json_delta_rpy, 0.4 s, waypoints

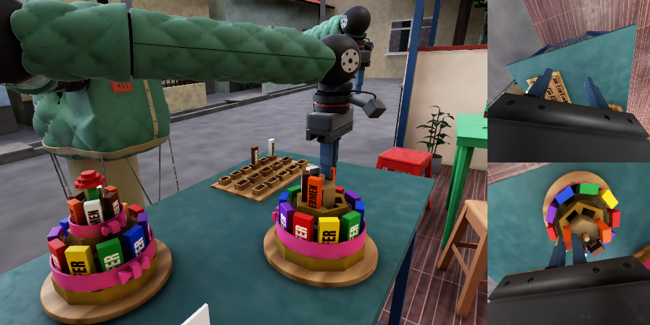R 865 -70 166, 1 0 -100, -5 -100 0, 13. L 748 424 267, 0 0 -100, 85 -53 0, 62. Base. Camera 1057 -616 391, -56 76 -34, 81 58 -4

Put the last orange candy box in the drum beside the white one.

{"right": {"position": {"x": 0.7, "y": 0.3, "z": 0.6}, "grip": 0.21}, "left": {"position": {"x": 0.1, "y": -0.1, "z": 0.0}, "rotation": {"roll": 0.0, "pitch": -0.1, "yaw": 0.0}}}
